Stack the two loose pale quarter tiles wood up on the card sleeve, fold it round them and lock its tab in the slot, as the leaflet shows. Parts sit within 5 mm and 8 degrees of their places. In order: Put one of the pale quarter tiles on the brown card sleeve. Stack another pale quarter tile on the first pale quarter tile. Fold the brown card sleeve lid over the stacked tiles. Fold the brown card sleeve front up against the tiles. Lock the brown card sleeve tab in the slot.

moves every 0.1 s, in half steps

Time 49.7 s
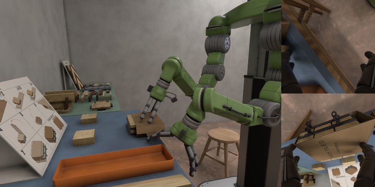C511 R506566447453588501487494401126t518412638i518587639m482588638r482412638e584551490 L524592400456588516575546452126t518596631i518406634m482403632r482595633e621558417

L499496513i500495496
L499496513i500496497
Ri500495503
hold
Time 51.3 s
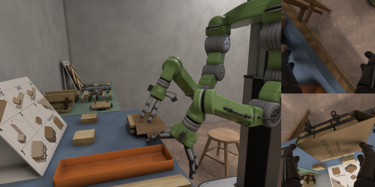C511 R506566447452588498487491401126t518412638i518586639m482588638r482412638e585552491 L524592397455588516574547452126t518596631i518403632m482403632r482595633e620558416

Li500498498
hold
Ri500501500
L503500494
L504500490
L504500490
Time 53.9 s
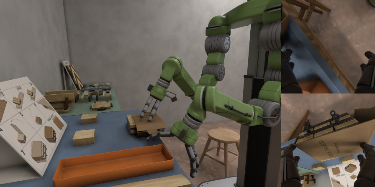C511 R506565447452588498487490401126t518412638i518587638m482588638r482412638e584552491 L524590396455588516575546452126t518596631i518406634m482403632r482595633e619557416

R501502501 L497498517
L499498516i500497498
R501504501503500500500 Li500495496
hold
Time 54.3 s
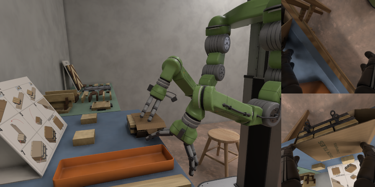C511 R506565447452588497487490401126t518412638i518588638m482588638r482412638e584552491 L523590398456588516575546452126t518596631i518407635m482403632r482595633e620558416

Li500493495
Li500493494
Li500492494
hold
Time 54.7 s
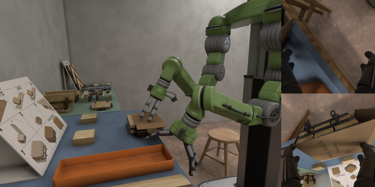C511 R506566447452588498487490401126t518412638i518588638m482588638r482412638e584552491 L523590398456588516575546452126t518596631i518405633m482403632r482595633e620557416

Li500493495
L501498504
R501502501503500500500i500500499 L499496510
R501504501504500499500 L499496516
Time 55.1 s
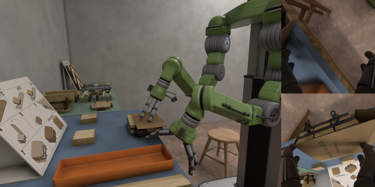C511 R506566447452588498487491401126t518412638i518588638m482588638r482412638e584552491 L523590399456588516574546452126t518596631i518402632m482403632r482595633e620558416

R501504501504500499500 L497496517
L499496516
R501502501503500500500i500499501 L500494511i500497497
Ri500499501 L500496508
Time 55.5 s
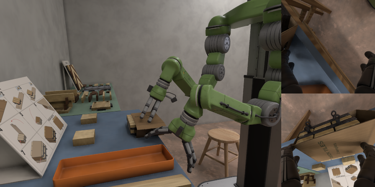C511 R506566447453588499487492401126t518412638i518588637m482588638r482412638e584552491 L523589402456588516575546452126t518596631i518403632m482403632r482595633e620558417

R503502500503500500500 Li500497497
Li500497497
hold
hold
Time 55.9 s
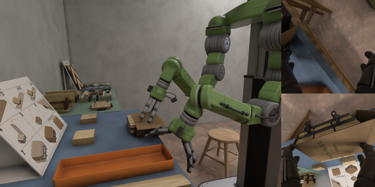C511 R506566447453588500487493401126t518411637i518587638m482588638r482412638e584552491 L523589402456588516575547452126t518596631i518405633m482403632r482595633e620558417

Rt500502501 Li500495496
R501500501 L501498501
R503498503499500501500 L503500494
R503496503496500501500 L506502489i500494496
R503496503494500500500i500500501 L506498486
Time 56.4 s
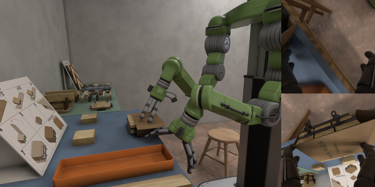C511 R506566447452588498487491401126t518412638i518588637m482588638r482412638e585552491 L523590401455588516574547452126t518596631i518403632m482403632r482595633e620558417

R501496501t501501500 L506496489
Li500498498
Rt500499500
Li500500499
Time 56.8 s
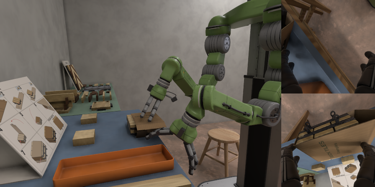C511 R506566447452588497487489401126t519413638i518589638m482588638r482412638e584552492 L524590399455588516574546452126t518596631i518401631m482403632r482595633e620558416

hold
Ri500499500 Li500499498
Li500499499
Ri500499500 Li500499499
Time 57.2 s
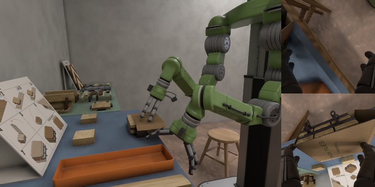C511 R506566447452588497487490401126t518412638i518589638m482588638r482412638e584552492 L524590399455588516574546452126t518596631i518405633m482403632r482595633e620558416

R501496501499500501500i500498500 L501498501i500498499
R501494504496500501500 L500492506
R501494504493500501500i500499500 L500488508
R501494504493500501500i500501500 L500492511
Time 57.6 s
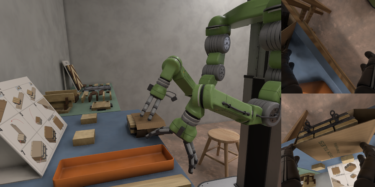C511 R506565447452587494487487402126t518412638i518587638m482588638r482412638e585553493 L524588400455588516574546452126t518596631i518404633m482403632r482595633e620557416

L500496514
L499498513
L499500510
hold
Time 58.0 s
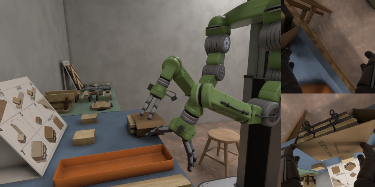C511 R506565447451587493487485402126t518412638i518588638m482588638r482412638e585553493 L523588402455588516574546452126t518596631i518404633m482403632r482595633e620557417

hold
L510496504499488499500
L517492505497474497500i500498499
L520486505496470499500i500498498
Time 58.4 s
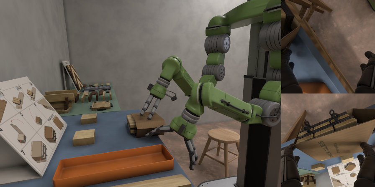C511 R506565447451587493487485402126t518412638i518588638m482588638r482412638e585553493 L525588402455589511579545459126t518596631i518404633m482403632r482595633e622558418

L520484505496470499500
L517484508497470500500
L513484513499470501500
Ri500499501 L510486515497472503500
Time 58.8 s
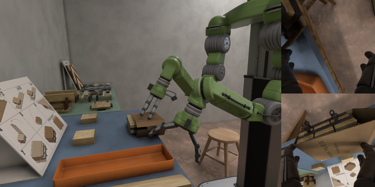C511 R506565447451587493487485402126t518412638i518589637m482588638r482412638e585553493 L528585404454589499587544478126t518596631i518405633m482403632r482595633e626558421

L509488517497474503500i500497498
L506494511499484501500i500496497
L503496506
Ri500499500
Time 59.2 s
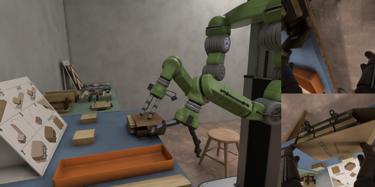C511 R506564447451587493487485402126t518412638i518588638m482588638r482412638e585553493 L529583405454588492588545489126t518596631i518404633m482403632r482595633e628559422

hold
R503500500500500500500 L504500501i500496497
R501496501494500500500 L523502497
R501490504490500502500t500501500 L542504497500500500500
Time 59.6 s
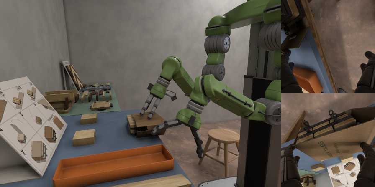C511 R506564447452587491487483402126t518411638i518587638m482588638r482412638e585553493 L531584405454588492588545488126t518596631i518403632m482403632r482595633e630559422

R501488507487500502500 L558510506501494501500i500498499
R501488507487500502500i500501500 L561516521504490501500i500500499
R501490504490500502500 L547514529504490501500i500501500
L526508531503492500500
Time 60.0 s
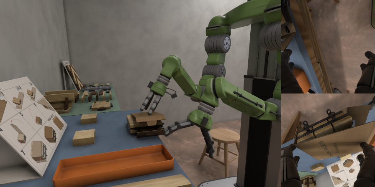C511 R506562448451585483488474404126t518412638i518588638m482588638r482412638e586555496 L543587409453588491588546495126t518596631i518405633m482403632r482595633e643560424

R501500499 L510496524501500499500
R501500496 L500484517499506499500i500498499
R501500496501500501500 L496480513496508499500i500497498
R503502494504500501500 L494480514494508500500
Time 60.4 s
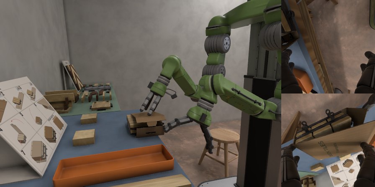C511 R506563447450585484488475404126t518412638i518589638m482588638r482412638e586555496 L543584413454588491589545491126t518596631i518405633m482403632r482595633e643559423

R503504494507500499500 L494484514494510500500
R503504494507500499500 L494488514496510499500i500497498
R501502496507500499500i500499500 L494492514497508500500
R501502499506502500500 L497496514
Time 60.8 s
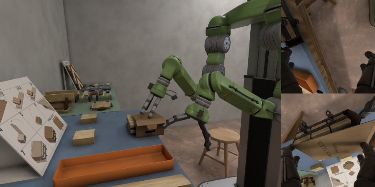C511 R506564446451587489487481403126t518410637i518588638m482588638r482412638e585554494 L542582415454588491588545485126t518596631i518405633m482403632r482595633e641559423

hold
L500498506
Li500496497
Rt501504503 Li500495497
R504500499501500499500 L501500504i500495496
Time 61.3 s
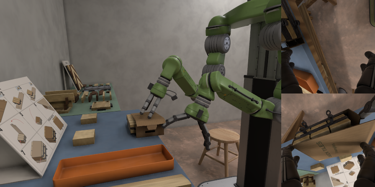C511 R506564446451586490487481403126t518409636i518588638m482588638r482412638e585554493 L542582416454588492588545486126t518596631i518405634m482404632r482595633e641559423

R503504500507500499500t501505503i500501500 L503510500i500494496
R501508499513502498500t501506503 L504520496
R501510499516502498500 L503524497499502499500i500496497
R501510499514500497500i500499500 L503522500
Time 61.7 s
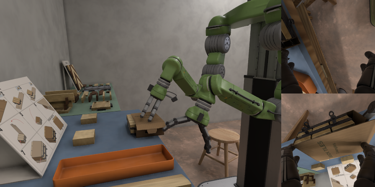C511 R506566446452588498487491401126t518412638i518589637m482588638r482412638e584552491 L542586415453588492588545485126t518596631i518400630m482404632r482595633e642559423

R501510499511500497500t501504502 L503516500i500501500
R503506500508502500500 L504510499i500501500
R501502504 L507514487i500501500
R500504506i500498502 L508520472
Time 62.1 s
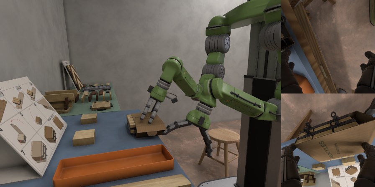C511 R506567446453588502487495401126t519414639i518591636m482588638r482412638e584551490 L543589413454588492588545485126t518596631i518403632m482404632r482595633e644560423

R500502506 L507514462500498500500i500500499
Rt500501500i500495503 L501502462501494501500i500499500
R499500504500500500500t500499500 L488490475501494501500i500499499e483494500
Ri500494504 L480484492
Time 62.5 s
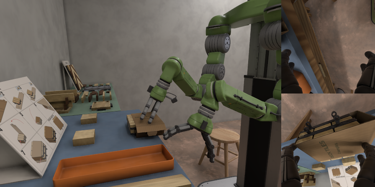C511 R506566447453588502487495401126t519414639i518590636m482588638r482412638e584551490 L542589406454588491588545488126t518596631i518403632m482404632r482595633e643560424

Rt499498499i500494504 L486486506500500500500
R503500503500500500500t499498499 L494492514
R503498503496500501500i500494504 L499496516i500499499
R503496503493500501500i500494503 L499496516i500498499
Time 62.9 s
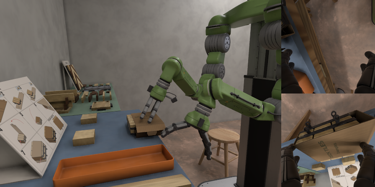C511 R506566447452588499487492401126t518412638i518587639m482588638r482412638e584551491 L540588408454588492588545488126t518596631i518405633m482404632r482595633e641559423

R501494504494500500500 L499494516
R503494503494500500500 L499494513
L500496508i500497498
Ri500499500
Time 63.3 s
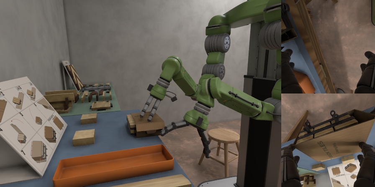C511 R506565447452588496487489402126t518411638i518585639m482588638r482412638e585552492 L540587410454588492589545489126t518596631i518405634m482404632r482595633e640559423

Rt501501500 Li500496497
Ri500499500
Rt501502500i500500499 Li500496497
Ri500501500 Li500495496
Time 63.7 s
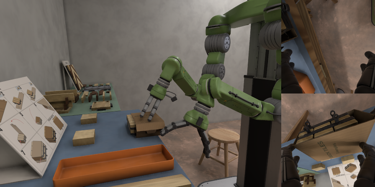C511 R506565447452588496487489402126t519411637i518586638m482588638r482412638e585552492 L540587410454588492589545489126t518596631i518405633m482404632r482595633e640559423

R501498501500500500500t500502501 L501496504
R501498501499500501500i500500501 L500494508
L499496510
L499498513
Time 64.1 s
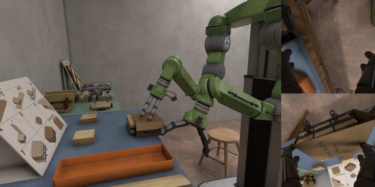C511 R506565447452587495487487402126t518412637i518587638m482588638r482412638e585552493 L539587411454588491589545489126t518596631i518404633m482404632r482595633e640559423

L499502513i500495496
R501502499504500499500i500499500 L499504510
Rt500500501i500499500 L499502507
R501502501i500499500 L500500506i500495495
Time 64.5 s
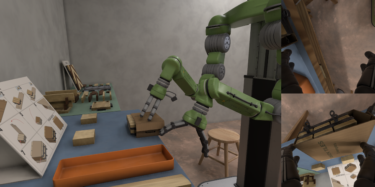C511 R506565447452588496487488402126t518412638i518588638m482588638r482412638e585552492 L539588413454588492589545489126t518596631i518404633m482404632r482595633e640559423

Ri500500501
Ri500500501 Li500495496
Li500493495
L500498503
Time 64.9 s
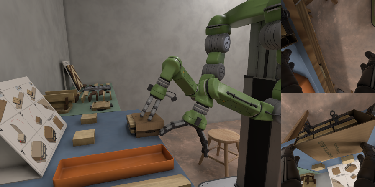C511 R506565447452588496487488402126t518412638i518588638m482588638r482412638e585552492 L539588413454588492589545489126t518596631i518404632m482404632r482595633e640559423

R500502500503500500500 L500500506i500494495
R501504499506500500500i500499500 L499502507
R501506499508500500500t500501500 L499504507
R500506500508500500500 L500504506
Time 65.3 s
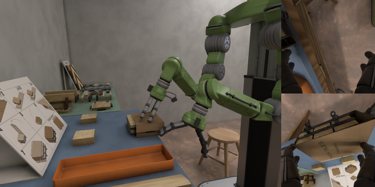C511 R506566447453588499487492401126t518412638i518588638m482588638r482412638e584552491 L539589414454588491589545489126t518596631i518404632m482404632r482595633e640560423

R501506501508500500500 L501502504
L501492504
L501478501
R500500503t500499500 L501474501
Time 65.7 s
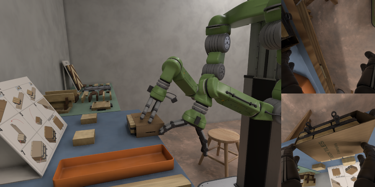C511 R506566447453588501487494401126t518413638i518589637m482588638r482412638e584551491 L539587414454588492588545489126t518596631i518404632m482404632r482595633e640559423

R501500504500500500500 L501474504i500494495
R500500506 L500480508i500494495
R500500506i500498502 L499486510
L499492507
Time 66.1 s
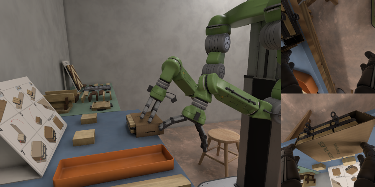C511 R506566448453588501487494401126t518411638i518588638m482588638r482412638e584551491 L539584415454588491589545489126t518596631i518404633m482404632r482595633e638559423

R501500501500502500500t500501500i500498501
R501500501
Li500493494
hold
R500492503 L504496499
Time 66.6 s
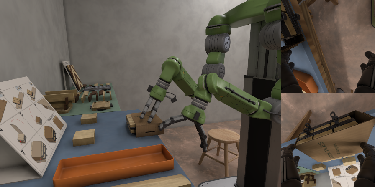C511 R506566448453588500487494401126t518412638i518588638m482588638r482412638e584551491 L539584415454588491589545489126t518596631i518404633m482404632r482595633e638559423

R501480504 L510492490i500492494
R503466508 L520488477i500493495
R509452514i500501500 L529482464i500499499
R520444528 L533472457i500502501
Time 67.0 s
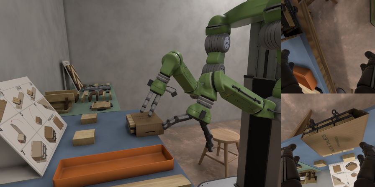C511 R506560449453588501487494401126t518412638i518587638m482588638r482412638e583549491 L542581410453588492588546488126t518596631i518401631m482404632r482595633e641558423

R534440542 L536466457
R543444550 L532468464
R546448550 L522476477
R537458542 L514488489
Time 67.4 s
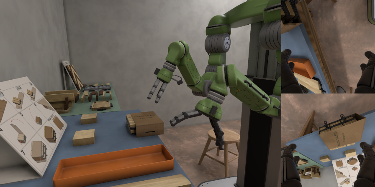C511 R515548459452588500487493401126t518412638i518588638m482588638r482412638e587546495 L549575403453588492588546488126t518596631i518404632m482404632r482595633e643556425

R523472528
R513486515 L501498499
hold
hold
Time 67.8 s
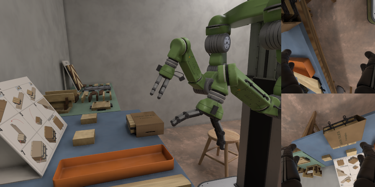C511 R518544463453588501487494401126t518412638i518588638m482588638r482412638e590543497 L549574402454588492588545488126t518596631i518404632m482404632r482595633e643556425

hold
hold
hold
hold
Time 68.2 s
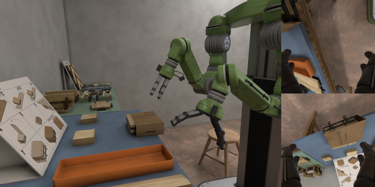C511 R518544463453588501487494401126t518412638i518588638m482588638r482412638e590543497 L549574402454588492588545488126t518596631i518404632m482404632r482595633e643556425

hold
hold
hold
hold
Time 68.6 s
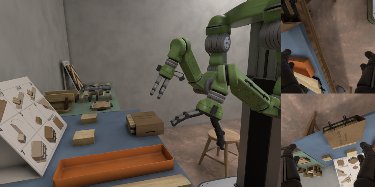C511 R518544463453588501487494401126t518412638i518588638m482588638r482412638e590543497 L549574402454588492588545488126t518596631i518404632m482404632r482595633e643556425

done
